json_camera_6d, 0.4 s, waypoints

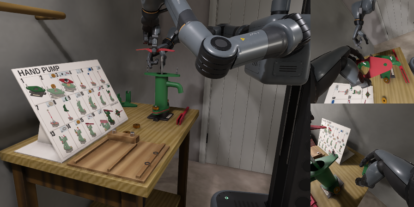R 4 -185 1165, -1 97 -25, -100 -1 0, 23, tips 16 19 124, 26 73 125, 6 44 75, -13 40 66. L -7 -216 935, -2 97 25, 8 25 -96, 45, tips 17 -5 124, 27 -88 125, 6 -44 73, -13 -40 65. Base. Camera 326, 1 -97 -26
{"right": {"position": [0.004, -0.185, 1.165], "rotation": [0.002, -0.254, -0.967, -1.000, -0.012, 0.002], "gripper": 0.023, "thumb": [0.016, 0.019, 0.124], "index": [0.026, 0.073, 0.125], "middle": [0.006, 0.044, 0.075], "ring": [-0.013, 0.040, 0.066]}, "left": {"position": [-0.007, -0.216, 0.935], "rotation": [0.997, -0.005, 0.083, 0.081, 0.250, -0.965], "gripper": 0.045, "thumb": [0.017, -0.005, 0.124], "index": [0.027, -0.088, 0.125], "middle": [0.006, -0.044, 0.073], "ring": [-0.013, -0.040, 0.065]}, "base": [0.000, 0.000, 0.000]}

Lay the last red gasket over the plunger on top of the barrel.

{"right": {"position": [0.004, -0.185, 1.165], "rotation": [0.002, -0.254, -0.967, -1.000, -0.012, 0.001], "gripper": 0.023, "thumb": [0.017, 0.019, 0.124], "index": [0.026, 0.074, 0.125], "middle": [0.006, 0.043, 0.074], "ring": [-0.013, 0.041, 0.066]}, "left": {"position": [0.020, -0.217, 0.984], "rotation": [0.997, -0.004, 0.073, 0.072, 0.257, -0.964], "gripper": 0.044, "thumb": [0.017, -0.005, 0.123], "index": [0.028, -0.087, 0.125], "middle": [0.006, -0.044, 0.072], "ring": [-0.013, -0.040, 0.065]}, "base": [0.000, 0.000, 0.000]}
